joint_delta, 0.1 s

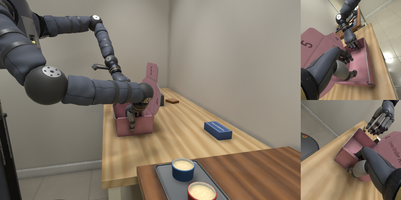R joints 42 35 -59 76 98 -67 -79, 496 -128 35, -2 12 -99, -16 98 12, 5, tips 16 36 123, 21 56 126, 4 55 125, -12 58 121, -27 54 109. L joints 103 32 -142 109 -43 -4 133, 469 57 130, 6 -16 -99, -35 92 -17, 35, tips 15 -22 124, 21 -71 125, 4 -71 125, -12 -71 122, -27 -74 109. Torso joints 817. Base. Camera 410 -903 357, 21 95 -25, 98 -22 0

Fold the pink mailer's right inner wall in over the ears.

R501500500502499499502496t501511496i499489496m500499500r500500500l500500500 L529445455554702354410501t500500500i500500500m500500500r500500500l500500500 T498 B500500500
